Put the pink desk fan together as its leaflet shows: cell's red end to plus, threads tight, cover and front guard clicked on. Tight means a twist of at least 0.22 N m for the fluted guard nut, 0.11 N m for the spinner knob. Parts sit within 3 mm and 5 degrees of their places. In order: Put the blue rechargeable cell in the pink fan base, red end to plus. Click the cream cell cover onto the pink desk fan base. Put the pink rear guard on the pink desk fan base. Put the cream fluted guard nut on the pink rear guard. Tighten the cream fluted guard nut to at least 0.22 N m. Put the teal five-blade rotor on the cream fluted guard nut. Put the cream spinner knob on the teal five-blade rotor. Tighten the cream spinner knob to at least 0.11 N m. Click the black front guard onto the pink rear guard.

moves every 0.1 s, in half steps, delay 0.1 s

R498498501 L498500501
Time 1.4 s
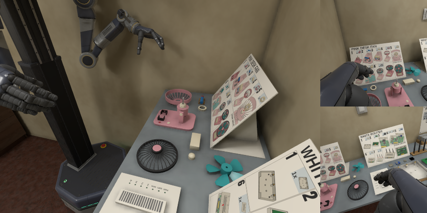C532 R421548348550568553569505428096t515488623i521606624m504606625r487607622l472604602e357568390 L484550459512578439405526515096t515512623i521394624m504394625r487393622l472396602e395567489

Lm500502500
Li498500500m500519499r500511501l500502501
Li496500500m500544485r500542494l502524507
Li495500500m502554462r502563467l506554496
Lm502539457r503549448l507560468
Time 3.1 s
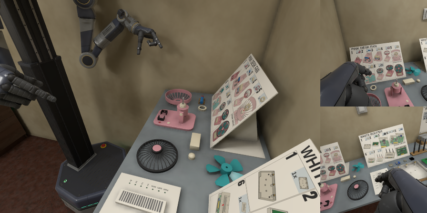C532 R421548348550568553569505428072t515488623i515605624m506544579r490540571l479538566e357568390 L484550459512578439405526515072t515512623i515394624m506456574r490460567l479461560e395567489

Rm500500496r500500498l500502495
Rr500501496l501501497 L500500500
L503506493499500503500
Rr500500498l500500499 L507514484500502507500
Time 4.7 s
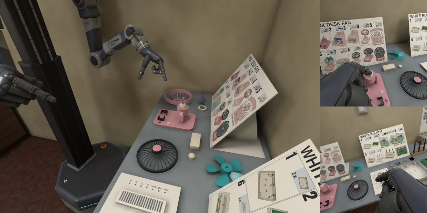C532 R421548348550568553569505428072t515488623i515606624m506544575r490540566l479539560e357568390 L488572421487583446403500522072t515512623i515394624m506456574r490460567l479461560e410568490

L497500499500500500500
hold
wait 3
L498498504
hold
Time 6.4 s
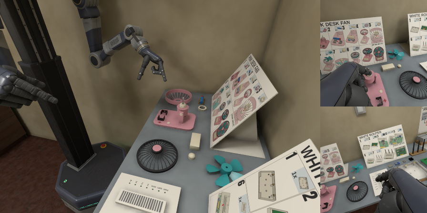C532 R423549347553568551567504426072t515488623i515606624m506544575r490540566l479539560e358568392 L487572421487583446403500522072t515512623i515394624m506456574r490460567l479461560e410568490

R525512494501514497500e508502524
R525516494499514498500e504500526
R523522495498514501500e501500528
R518526496498514501500e496500528
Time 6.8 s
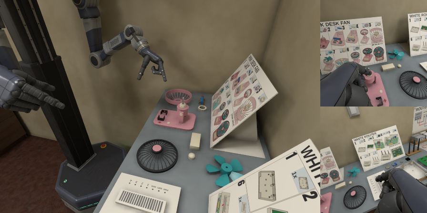C532 R429552346558567546560503420072t515488623i515606624m506544575r490540566l479539560e359568397 L488572421487583446403500522072t515512623i515394624m506456574r490460567l479461560e410568490

R516528495497514502500
R511530495496514505500
R507528496494512506500
R505524497493510504500
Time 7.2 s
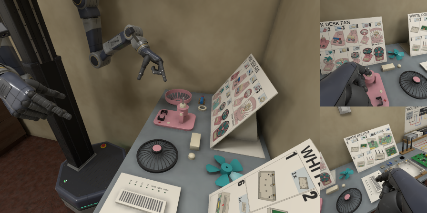C532 R433559344560570538551503414072t515488623i515606624m506544575r490540566l479539560e357568403 L488572421487583446403500522072t515512623i515394624m506456574r490460567l479461560e410568490

R502522496493508504500
R501518497493506504500e484498508
R499512498495504503500
R497508499
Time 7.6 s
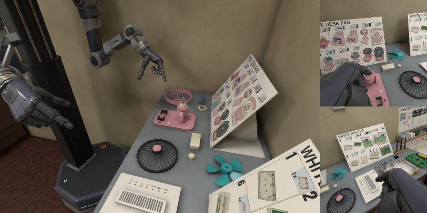C532 R434564343560573532546501411072t515488623i515606624m506544575r490540566l479539560e354568405 L488572421487583446403500522072t515512623i515394624m506456574r490460567l479461560e410568490

R497502499498502501500
R498500501
hold
hold
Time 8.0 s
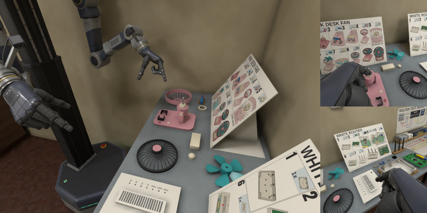C532 R433565342560574531545500411072t515488623i515606624m506544575r490540566l479539560e353568406 L488572421487583446403500522072t515512623i515394624m506456574r490460567l479461560e410568490

hold
hold
hold
R497498502
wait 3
B503498504
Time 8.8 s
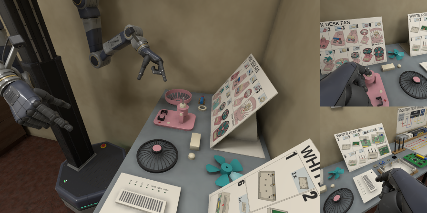C532 R433565342560574531545500411072t515488623i515606624m506544575r490540566l479539560e353568406 L488572421487583446403500522072t515512623i515394624m506456574r490460567l479461560e410568490

B508492513
B516485526
B524478538
B532473548
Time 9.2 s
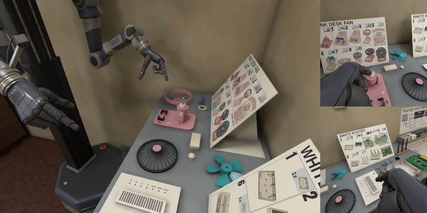C532 R441564341558574534550500414072t515488623i515606624m506544575r490540566l479539560e360568397 L491572422491583445401500517072t515512623i515394624m506456574r490460567l479461560e410568485

B538468557
B543464565
B546461571
B548460574
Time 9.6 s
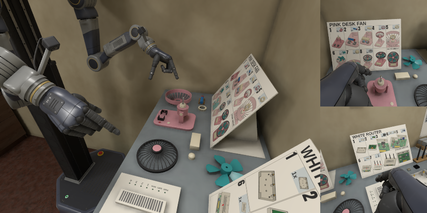C532 R470564335551574544565500424072t515488623i515606624m506544575r490540566l479539560e381568375 L504572424501583444400500499072t515512623i515394624m506456574r490460567l479461560e413568471

B550460576
B550460575
B548460573
B545462568
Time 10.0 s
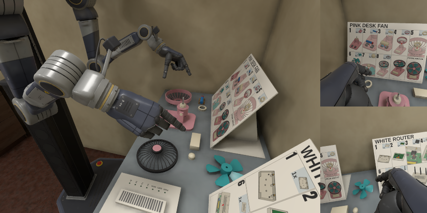C532 R507565336539574554581500441072t515488623i515606624m506544575r490540566l479539560e410568355 L520572431513583446403500476072t515512623i515394624m506456574r490460567l479461560e420568456

B540466562
B534471554
B528476544
B521481533
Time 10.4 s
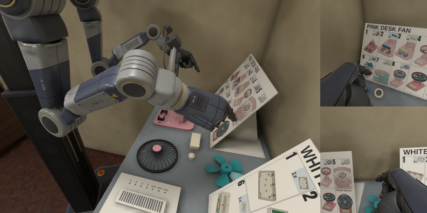C532 R535565343529574561590501457072t515488623i515606624m506544575r490540566l479539560e434568345 L530572438523583449409500459072t515512623i515394624m506456574r490460567l479461560e426568446

B513488521
B506495509
hold
hold
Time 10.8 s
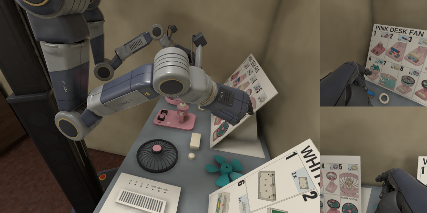C532 R543565346525574562592501462072t515488623i515606624m506544575r490540566l479539560e440568343 L533572441526583450411500454072t515512623i515394624m506456574r490460567l479461560e428568444

hold
hold
hold
hold
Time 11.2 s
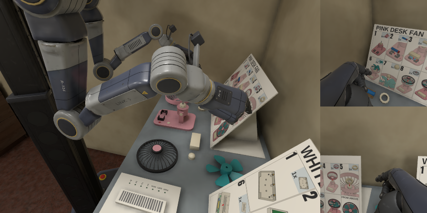C532 R542565347526574562592500461072t515488623i515606624m506544575r490540566l479539560e440568343 L533572441526583450411500454072t515512623i515394624m506456574r490460567l479461560e429568444

hold
hold
L501504502503504501500t500493502i500507502
L507510503504508502500t500488501i500511501
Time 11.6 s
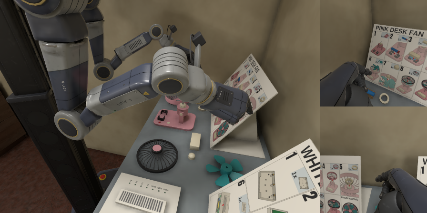C532 R542564347526574562592500461072t515488623i515606624m506544575r490540566l479539560e440568343 L533572441525583451411500454072t515512623i515395624m506456574r490460567l479461560e429568444

R500500500 L511518507507512503500t500489501i500512501
L515524509509518504500t500489500i500512500
L519530512515524505500t500489500i500512500
L522538512518526506500t500489500i500512500
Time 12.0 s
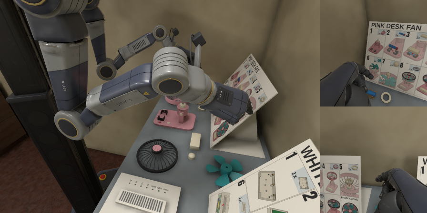C532 R542565347526574562592500461072t515488623i515606624m506544575r490540566l479539560e440568343 L536577443517587453406500465048t515497625i515411626m506456574r490460567l479461560e435568446

L524540511518528506500t500489500i500512500
L525540513518530503500t500490500i500511500
L525540513518530503500t500491500i500505500
L524542511519528500500t500502500
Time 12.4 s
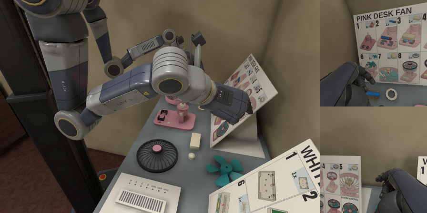C532 R542565347526574562592500461072t515488623i515606624m506544575r490540566l479539560e440568343 L541586446505593463401500487027t515484625i515426626m506456574r490460567l479461560e443566448

L524540511519528500500t501489498i501514497m500500499r500500498l500500499
L524540511519530500500t500498500i500502500m501500500r500500499l501500500
L522540512518530498500i499500500m500500501
L522540512517528497500t499501500i499495501m500500501
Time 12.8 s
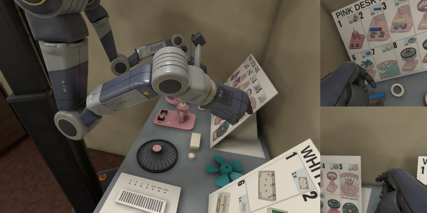C532 R542565347526574562592500461072t515488623i515606624m506544575r490540566l479539560e440568343 L547596449497597477400499510019t516478624i516432625m507456574r490460566l479461559e449564451

L520534509516524495500
L514528508514520496500
L509520506510514496500i500499500
L505512504505508497500
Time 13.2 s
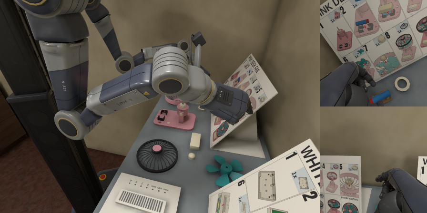C532 R542565347526574562592500461072t515488623i515606624m506544575r490540566l479539560e440568343 L551603452496599488404500527020t515478624i515429625m506456575r490460566l479461560e453563453

L501504502503504498500
L500500500
hold
hold
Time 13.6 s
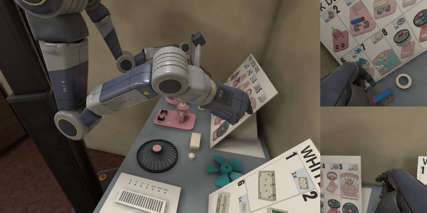C532 R542565347526574562592500461072t515488623i515606624m506544575r490540566l479539560e440568343 L552605452497599490404500530021t515478624i515429625m506456575r490460566l479461560e454563453

L501506502
L504518502
L508528505
L511536507
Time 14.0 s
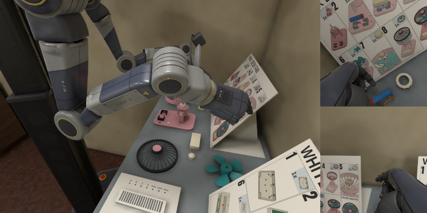C532 R542565347526574562592500461072t515488623i515606624m506544575r490540566l479539560e440568343 L553609453497599490404500529021t515478624i515429625m506456575r490460566l479461560e455562454

L509540506
L505538504
L503530501
L500520500500500500500t500497500i500503500
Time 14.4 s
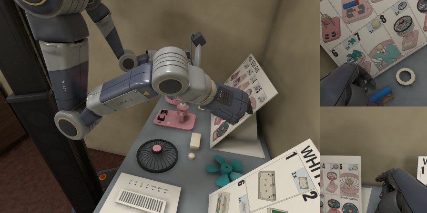C532 R542565347526574562592500461072t515488623i515606624m506544575r490540566l479539560e440568343 L555617454497599490404500529021t515478624i515429625m506456575r490460566l479461560e457561454

L498514501t500496500i500504500
L498508501i500504500
Lt500497500i500504500
Lt500497500i500504500
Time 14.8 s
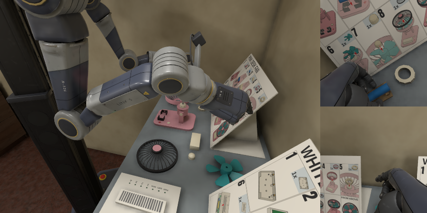C532 R542565347526574562592500461072t515488623i515606624m506544575r490540566l479539560e440568343 L555619454497599490404500529014t515474624i515433625m506456575r490460566l479461560e457561454

Lt500497500i500504500
Lt500497500i500505500
Lt500497500i500505500
Lt500497500i500505500
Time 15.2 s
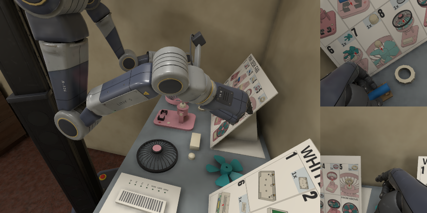C532 R542565347526574562592500461072t515488623i515606624m506544575r490540566l479539560e440568343 L555619454497599490404500529008t515471624i516439626m506456575r490460566l479461560e457561454

Lt500496500i501505500
Lt500499500i501503499
L497500499t500494498i501507497m500500498r500500499l500500499
Lt501489497i502511496m500500497r500500497l500500497
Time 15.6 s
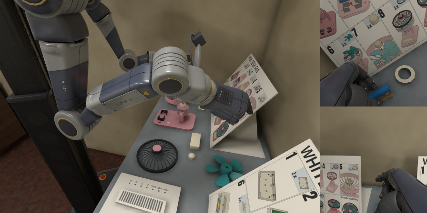C532 R542565347526574562592500461072t515488623i515606624m506544575r490540566l479539560e440568343 L555619454497599490404500529007t515470624i516440625m506456574r490460566l479461559e457561454

Li502511496m500500497
Lt501489497i502512496m500500497r500500497l501500497
L497494499m500500497r500500497
L497486499m500500497r500500497l500500498
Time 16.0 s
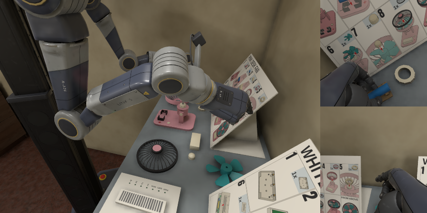C532 R542565347526574562592500461072t515488623i515606624m506544575r490540566l479539560e440568343 L555619454497599490404500529005t515469624i516441625m506456570r490460562l479461556e457561454

L497474499500502500500m500500497r500500497l500500498
L496462498500506500500
L492452491500512500500t501489497m500500497r500499497l500499498
L486448481502522499500
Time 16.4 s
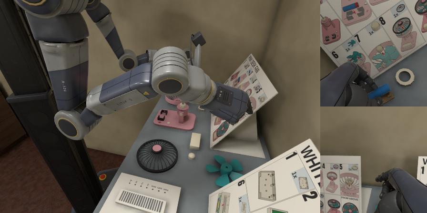C532 R542565347526574562592500461072t515488623i515606624m506544575r490540566l479539560e440568343 L554611453496599490406500534006t515469624i516441625m507456567r491460559l479460553e457561454

L478452472502530499500m500500497l500499498
L470460462502534499500m500500497r499499499
L462470458502538499500
L455480455502538499500
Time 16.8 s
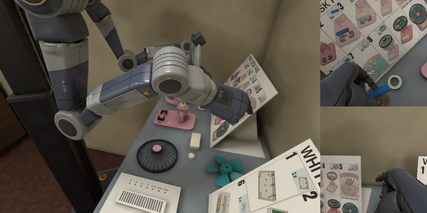C532 R542565347526574562592500461072t515488623i515606624m506544575r490540566l479539560e440568343 L548603445496600493417500557006t515469624i516441625m507456563r490459557l479459552e455562454

L450488458500538500500m500499499r500498499l500499499
L446494463500538500500
L444496467502538499500
L443498469502540499500
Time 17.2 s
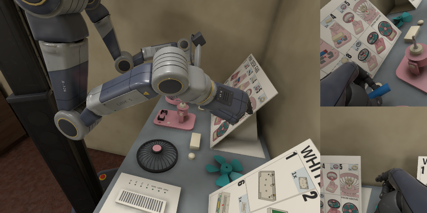C532 R542565347526574562592500461072t515488623i515606624m506544575r490540566l479539560e440568343 L536601437495600496437500578006t515469624i516441625m507455562r490457556l478458551e450564453

L444500474500538500500
L446500477500538500500
L448500481500538500500
L453498485501538497500
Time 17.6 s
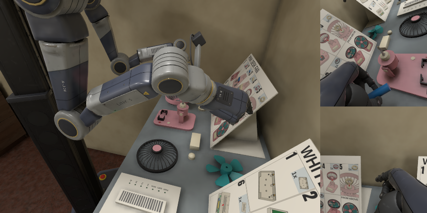C532 R542565347526574562592500461072t515488623i515606624m506544575r490540566l479539560e440568343 L525601432495600498463500593006t515469624i516441625m507455562r490457556l478458551e447565452

L455500485501538497500
L455500485500538500500
L459500488500538500500
L462502488500538500500
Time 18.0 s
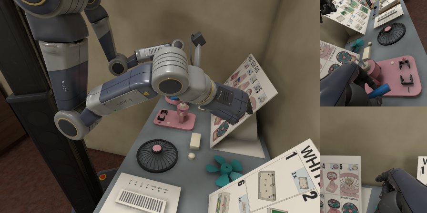C532 R542565347526574562592500461072t515488623i515606624m506544575r490540566l479539560e440568343 L515601429496600500491500600006t515469624i516441625m507455562r490457556l478458551e445566452

L465502489500538500500t502488497i501511497
L468500490500538500500
L469500489500538500500
L470500490500538500500
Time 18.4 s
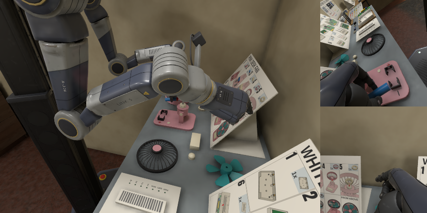C532 R542565347526574562592500461072t515488623i515606624m506544575r490540566l479539560e440568343 L508602427497600501520500598006t516468624i516440626m507455562r490457556l478458551e445565452

L471500492500538500500
L473502491501538502500
L478502490501538502500
L482502490498538501500
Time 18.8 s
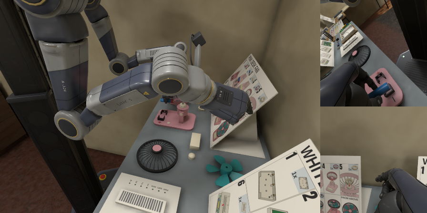C532 R542565347526574562592500461072t515488623i515606624m506544575r490540566l479539560e440568343 L503602425497600502548499588006t516468624i516440626m507455562r490457556l478458551e447565453

L484502489498538501500
L485502488500538500500
L488502489501538502500e525488517
L489502490501538502500e531484530
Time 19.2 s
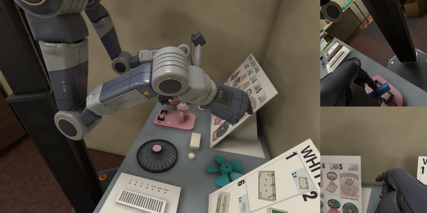C532 R542565347526574562592500461072t515488623i515606624m506544575r490540566l479539560e440568343 L500603422497600503571500570006t516468624i516440626m507455562r490457556l478458551e452563455

L490504492501538502500e532482529
L491504489501538502500e534482524
L491502489503536501500e535480518
L492502491503536501500e535480514
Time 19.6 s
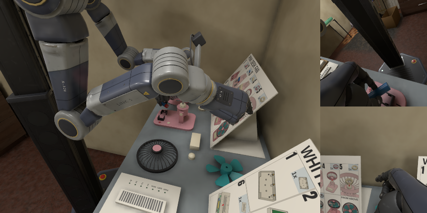C532 R542565347526574562592500461072t515488623i515606624m506544575r490540566l479539560e440568343 L498604420497600506588500547006t516468624i516440626m507455562r490457556l478458551e459559460

L492504491501538502500e536478508
L493504493501538502500e535478507
L496504493503538501500e534480502
L497506495503538501500e532480499
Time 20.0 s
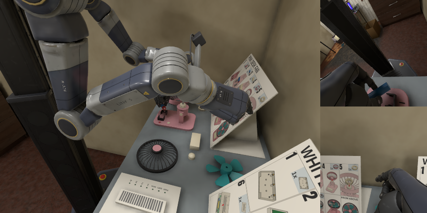C532 R542565347526574562592500461072t515488623i515606624m506544575r490540566l479539560e440568343 L497605418498600508598500519006t516468624i516440626m507455562r490457556l478458551e466555461

L497506495503538501500t500489497i502512496e532478499
L499506494502538499500e538472500
L500506496502538499500e542466502
L498506497502538499500e543462501
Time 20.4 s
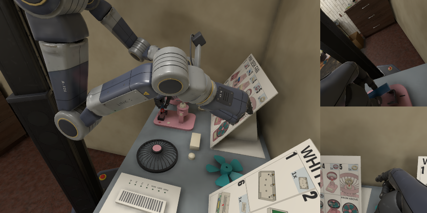C532 R542565347526574562592500461072t515488623i515606624m506544575r490540566l479539560e440568343 L498607417501599510599500490006t515468624i516440626m507455562r490457556l478458551e474549461

L499506498500534500500e539464499
L499504498500528500500e531470497
L497502499500518500500
L498500501e511490498
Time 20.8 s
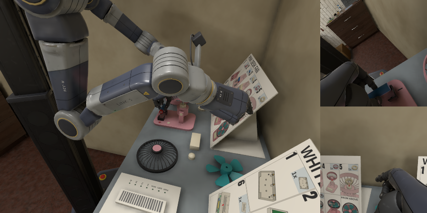C532 R542565347526574562592500461072t515488623i515606624m506544575r490540566l479539560e440567343 L498608417503599510595500469006t515468624i516440626m507455562r490457556l478458551e481543461

L498500501500502500500e507492500
hold
hold
L497506499496498500500
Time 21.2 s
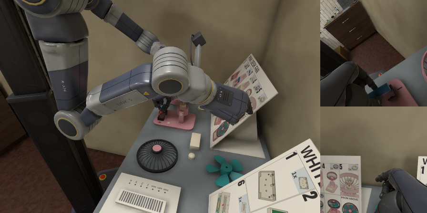C532 R542565347526574562592500461072t515488623i515606624m506544575r490540566l479539560e440567343 L498608417503599510595500468006t515468624i516440626m507455562r490457556l478458551e481542461

L496514498490498504500e500498507
L496518498489498505500e503494508
L497516499489498502500e501496509
L498514501
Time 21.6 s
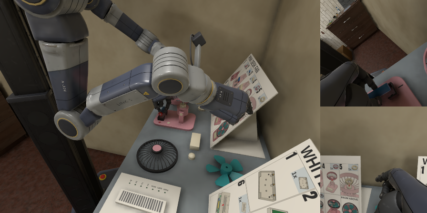C532 R542565347526574562592500461072t515488623i515606624m506544575r490540566l479539560e440568343 L497612416501600503595500470006t515468624i516440626m507455562r490457556l478458551e481542463

L498512501498500501500
L498508501
L499504503
L499502506
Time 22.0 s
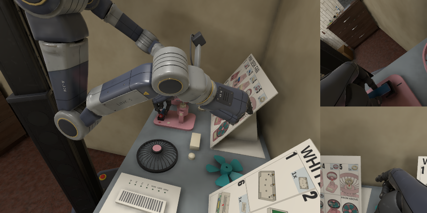C532 R542565347526574562592500461072t515488623i515606624m506544575r490540566l479539560e440568343 L498614416500600502595500470006t515468624i516440626m507455562r490457556l478458551e481542462

L499500506
L498502501508500497500
L497504499516500495500
L497504499511500495500
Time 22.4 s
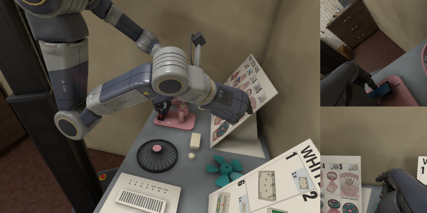C532 R542565347526574562592500461072t515488623i515606624m506544575r490540566l479539560e440568343 L497615417502600508595500470006t515468624i516440626m507455562r490457556l478458551e482542461

L499504498505500497500
hold
hold
hold
Lt501494498i501506498
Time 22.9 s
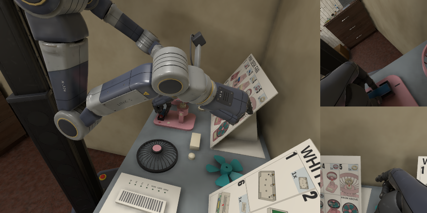C532 R542565347526574562592500461072t515488623i515606624m506544575r490540566l479539560e440568343 L498616417503599510595500470006t515469624i516440626m507455562r490457556l478458551e482542460

Lt501500500i500501500
Lt500501500i500499500
Lt500503500i500497500
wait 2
Lt500499500i499498500m500501504r500501504l500501503
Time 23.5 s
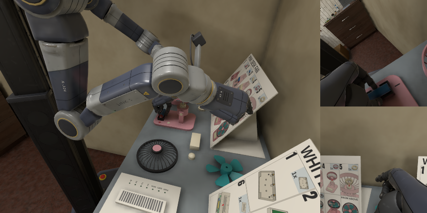C532 R542565347526574562592500461072t515488623i515606624m506544575r490540566l479539560e440568343 L498616417503599510595500470011t515472624i516437626m507455562r490457556l478458551e482542460

hold
Lm500501508r500502507l501502506
Lm500500504
L498490501t500495500i501507500m499500507r500501506l501501505
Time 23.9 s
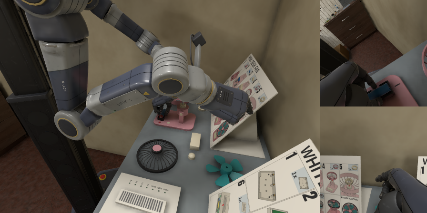C532 R542565347526574562592500461072t515488623i515606624m506544575r490540566l479539560e440568343 L498616417503599510595500470010t515471624i515435626m507457569r490459563l479461557e482542460

L498474501
L498472501t500498500i501507499r500500502
Lt500502500i501507500m500500501
hold
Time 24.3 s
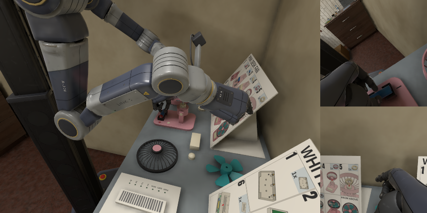C532 R542565347526574562592500461072t515488623i515606624m506544575r490540566l479539560e440568343 L498611417503599510595500470003t515468624i516443626m506457574r490460566l479461559e482541461

L497500499i501506499
L497504499t501491498i501508497r500500499
L500514500t500496500i500502499r500501500
L502522499t500496500r500501500
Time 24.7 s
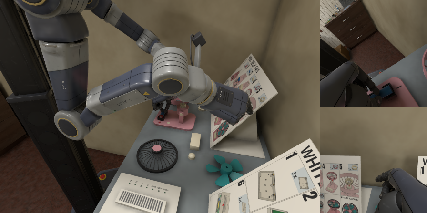C532 R542565347526574562592500461072t515488623i515606624m506544575r490540566l479539560e440568343 L498613417503599510595500470000t515464624i517450625m506457574r490460566l479461559e482541461

L503526498t500498501i500497501r500500501
L503524498t500498499i500503499r500499500
Lt500495498i501508497m500500498r500499498l500500499
Lr500500497l500500498
